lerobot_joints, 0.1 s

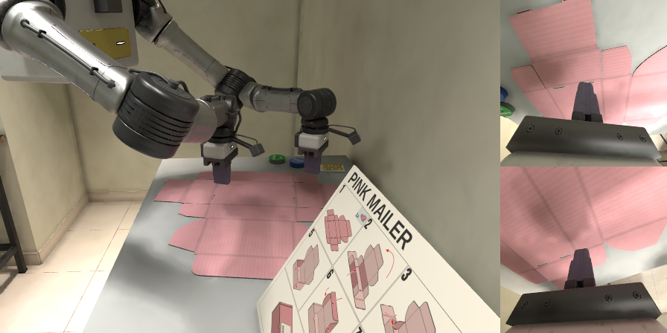R joints 65 20 -102 110 61 -80 101, 364 -13 97, 0 0 -100, -11 -99 0, 0. L joints 46 13 -51 72 41 -96 27, 580 94 99, 0 0 -100, -25 -97 0, 0. Torso joints 423. Base. Camera 616 -825 483, -20 90 -38, 98 22 0
{"right_j1.pos": 64.8, "right_j2.pos": 19.8, "right_j3.pos": -101.7, "right_j4.pos": 109.8, "right_j5.pos": 60.5, "right_j6.pos": -80.1, "right_j7.pos": 101.3, "right_grip.pos": 0, "left_j1.pos": 46.1, "left_j2.pos": 12.8, "left_j3.pos": -50.7, "left_j4.pos": 72.3, "left_j5.pos": 41.3, "left_j6.pos": -96.4, "left_j7.pos": 26.9, "left_grip.pos": 0, "t1.pos": 423.1, "forward.pos": 0.0, "left.pos": 0.0, "turn_left.pos": 0.0}

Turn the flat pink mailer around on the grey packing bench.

{"right_j1.pos": 61.8, "right_j2.pos": 18.7, "right_j3.pos": -101.3, "right_j4.pos": 106.9, "right_j5.pos": 58.1, "right_j6.pos": -79.7, "right_j7.pos": 107.1, "right_grip.pos": 0, "left_j1.pos": 47.0, "left_j2.pos": 13.9, "left_j3.pos": -53.8, "left_j4.pos": 70.1, "left_j5.pos": 43.6, "left_j6.pos": -93.1, "left_j7.pos": 11.3, "left_grip.pos": 0, "t1.pos": 423.1, "forward.pos": 0.0, "left.pos": -0.1, "turn_left.pos": 0.0}
